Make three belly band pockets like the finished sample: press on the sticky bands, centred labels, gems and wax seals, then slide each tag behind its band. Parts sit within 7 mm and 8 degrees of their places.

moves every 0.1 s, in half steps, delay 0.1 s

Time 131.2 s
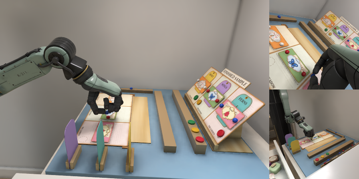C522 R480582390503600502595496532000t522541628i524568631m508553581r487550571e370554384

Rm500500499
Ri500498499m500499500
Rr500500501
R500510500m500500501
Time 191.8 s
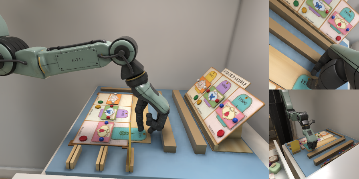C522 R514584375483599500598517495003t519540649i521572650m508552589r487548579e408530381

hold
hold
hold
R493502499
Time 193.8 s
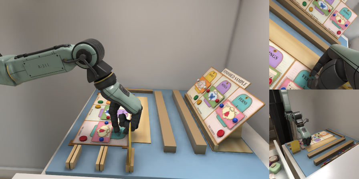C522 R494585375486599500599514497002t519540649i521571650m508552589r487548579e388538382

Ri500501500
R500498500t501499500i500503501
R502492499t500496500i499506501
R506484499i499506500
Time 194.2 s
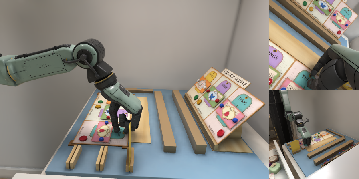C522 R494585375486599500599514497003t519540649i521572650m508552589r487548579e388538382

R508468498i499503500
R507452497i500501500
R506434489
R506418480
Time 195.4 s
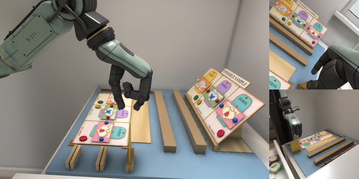C522 R500552352498600500600502497009t519537649i521576650m508552589r487548579e398534373

R506504466499500498500
R502502490
hold
hold
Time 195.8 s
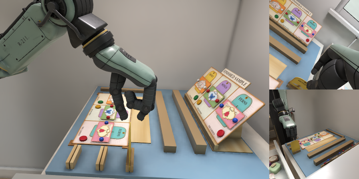C522 R501553344500600500600500497009t519537649i521576650m508552589r487548579e400533370

hold
R500526500
R501550502
R499548503
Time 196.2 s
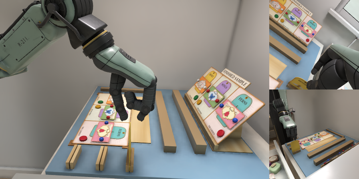C522 R501557344500600500600500497009t519537649i521576650m508552589r487548579e398534371

R498530501
R500516500
hold
hold
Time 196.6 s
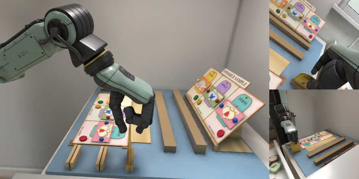C522 R501563344500600500600500497009t519537649i521576650m508552589r487548579e396535371

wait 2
Rt500503500i500497500
Rt500507500i500494500
hold
Rt501506500i501494500
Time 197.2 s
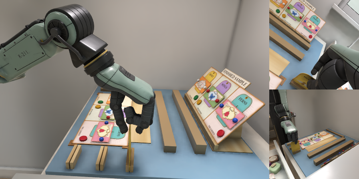C522 R501563344500600500600500497005t519539649i521574651m508552589r487548579e396535371

Rt501506500i501494500
Rt500506500i501494500
R500498500t500505500i501494500
R500490500t500505498i501495498m500500499r500500499
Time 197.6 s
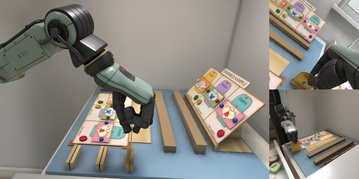C522 R501563344500600500600500497000t520547649i522566651m508552589r487548579e396535371

R500482500m500500497r500500497
R500468500t500507498i500494498m500500496r500500496
R499458503t500506499m500500496
R500458520m500500497r500501497
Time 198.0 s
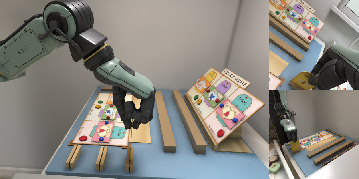C522 R501558344500600500600500497000t520549649i522565650m508552587r487549577e397534371

R503466540m500500497
R507478567
R507490587499502503500
R509502600500504509500
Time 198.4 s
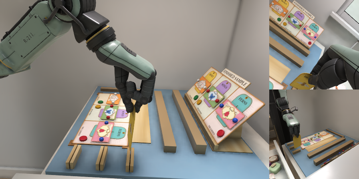C522 R502551353500600500600500497000t519549649i522565651m508552583r487549574e399534373

R510510603499506516500
R510514603500506520500
R513514604500508520500
R510514603498508521500
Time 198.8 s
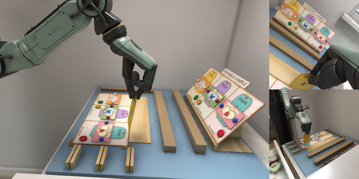C522 R503553375490599499599510493000t519549649i522565651m508552582r487549574e403533381

R510512603498506519500
R510514603499506518500
R510516603500508520500
R512514602500508520500
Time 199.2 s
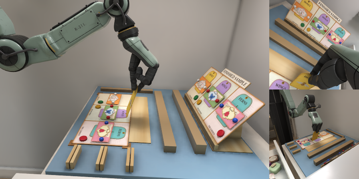C522 R505556401473596499595526486000t519549649i522565651m508552582r487549574e414527393

R512514602499508518500
R510514603499508518500
R510514603499506518500
R510514601499506518500
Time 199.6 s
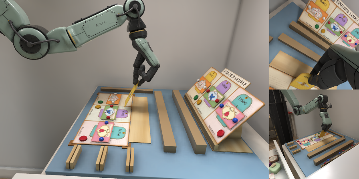C522 R507559424459591500589540480000t519549649i522565651m508552582r487549574e425518404

R509514595501508517500
R505508559501506511500
R502502519
hold
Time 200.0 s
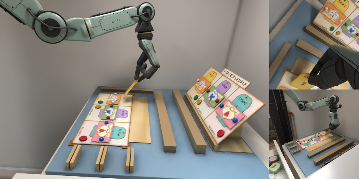C522 R508562440449586501583550476000t519549649i522565651m508552582r487549574e431510412

Rt502505498r500500499
hold
hold
hold
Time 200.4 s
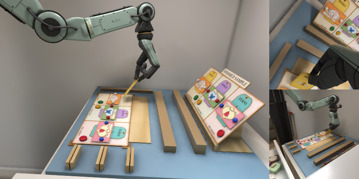C522 R508562440450586502584549476000t520549649i522565651m508552582r487550573e431510412

R503500501
hold
hold
hold
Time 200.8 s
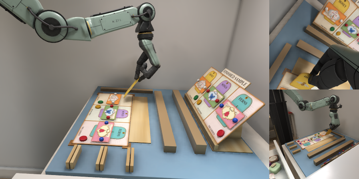C522 R508562440450586502584549476000t520548649i522564651m508552582r487549573e431510412

R491514500504494498500
R484526499506488499500
R487526500
R496516500
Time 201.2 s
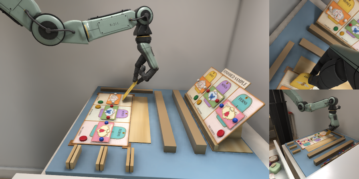C522 R506566440450587501585550482000t520548649i522564651m508552582r487549573e429513410

R500508500
hold
hold
hold
hold
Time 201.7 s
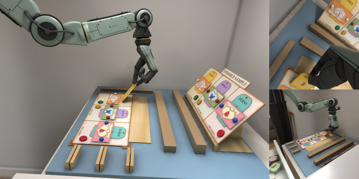C522 R506567440450587501585550482000t520548649i522564651m508552582r487549573e428513410

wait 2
R497498499
hold
R500500500
hold
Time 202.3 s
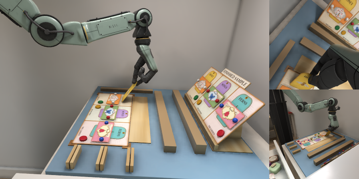C522 R506567440450587501585550482000t520548649i522564651m508552582r487549573e428513410

Rt501504499i501496499
Rt500501500i500499500
R502500499t500499500i500501500
R503502501
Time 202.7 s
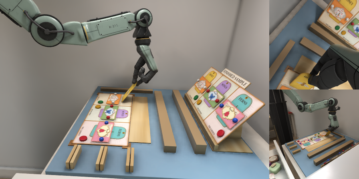C522 R506567440450587501585550482000t519547649i522565651m508552582r487549573e428513410

R504504500t500499500i500501500
R507508501i500501500
R512514503t500497500i499503500
R519524502t500494500i499506500m500500502r500500502
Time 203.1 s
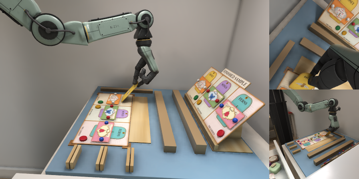C522 R507568440450586501585550482000t519546649i522566651m508552582r487549573e429512410

R522532499m500500504r500499504
R519540498m500500503r500499505
R517542499i500501499m500500503r500499504
R513540500m500500503r500500503
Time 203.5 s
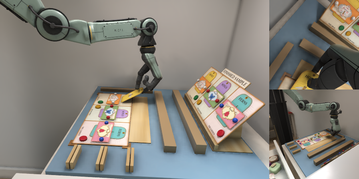C522 R511576440449586501585550482002t519541649i521572651m508552586r487548577e433509411

R512534501
R515524500m499500502
R517512499500498496500
R513504499500496487500
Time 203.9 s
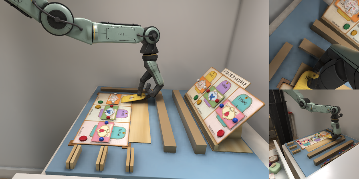C522 R515582440450586501585550482002t519541649i521572650m508552589r487549580e437504412

R502504499503492479500
R495502498503490472500
R495500498503488468500
R495502498505488467500
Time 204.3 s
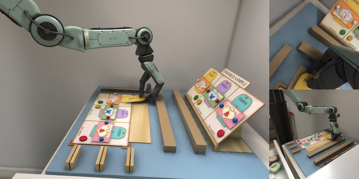C522 R516583440465594500593535488002t519541649i521572650m508552589r487549580e429513410

R493504499505488467500
R493502499503490472500
hold
R500500500
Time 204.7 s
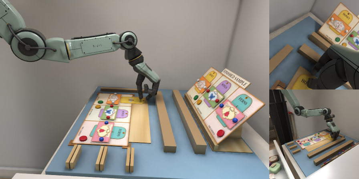C522 R516584440486599501599514497002t519541649i521572650m508552589r487549580e413526405

hold
hold
hold
R495500498
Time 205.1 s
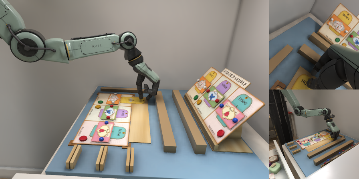C522 R516584440486599501599514497002t519541649i521572650m508552589r487549580e413526405

R492502497
R493504499
R496504500
R487502501
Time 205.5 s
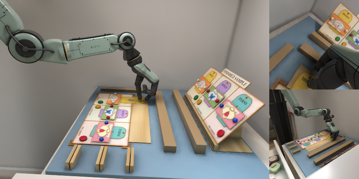C522 R514585439486599501599514497002t519541649i521572650m508552589r487549580e412526405

R477500502
R466500503
R459500501
R459502501
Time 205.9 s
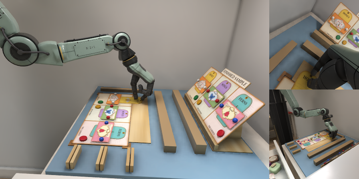C522 R507585440486599500599514497002t519541649i521572650m508552589r487549580e406530403

R460502503
R460502503
R463500502
R470500503
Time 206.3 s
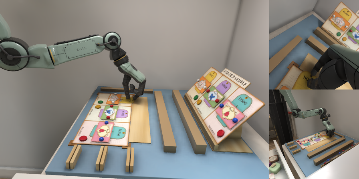C522 R499585440486599500599514497002t519541649i521572650m507552589r487549580e398533401

R478500501
R489500501
hold
hold
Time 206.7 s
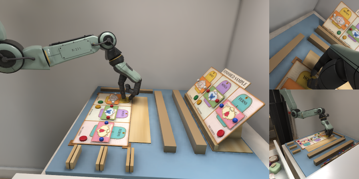C522 R496585440486599500599514497002t519541649i521572650m507552589r487549580e396534401

R503494501
R504484500t500496499i499504500
R506470499t500492499i499507500
R503456497t500489500i499510500
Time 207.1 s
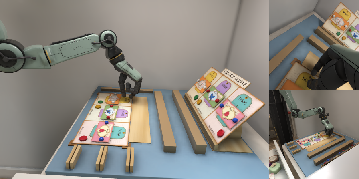C522 R496582440486599500599514497005t519539649i521574650m507552589r487549580e397534401

R491438485500500496500t500489500i498511500
R476424472499500494500t500489500i499512500
R465420463498500492500t500491500i499509500
R464418460498500492500
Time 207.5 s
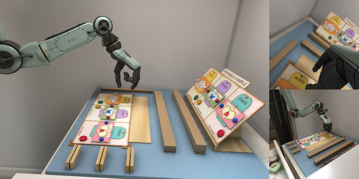C522 R494568436490599501599510497026t519525648i520588650m508552589r487549580e395535400

R464420460498500492500
R464420461498500492500
R464420460499500494500
R467424462499500494500
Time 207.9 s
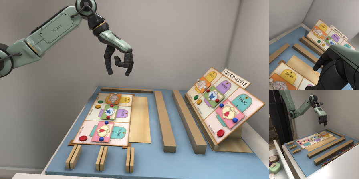C522 R486550428498600500600502497031t519521649i520591650m508552589r487549580e389537397

R480454476
R492484493
hold
hold
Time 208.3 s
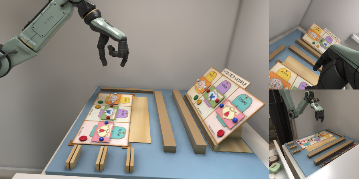C522 R482542423500600500600500497031t519521649i519591650m508552589r487549580e389537395

hold
R499500498
hold
hold
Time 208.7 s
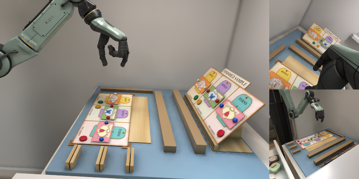C522 R482542423500600500600500497031t519521649i519591650m508552589r487549580e389537396

hold
hold
hold
hold
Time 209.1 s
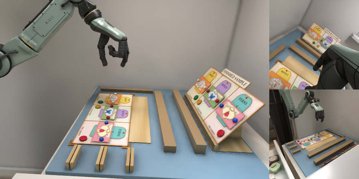C522 R482542423499600500600501497031t519521649i519591650m508552589r487549580e389537396

hold
hold
hold
hold
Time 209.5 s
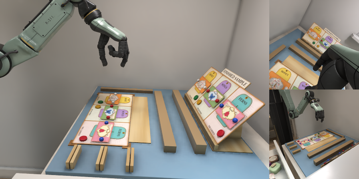C522 R482542423499600500600501497031t519521649i519591650m508552589r487549580e389537396

done
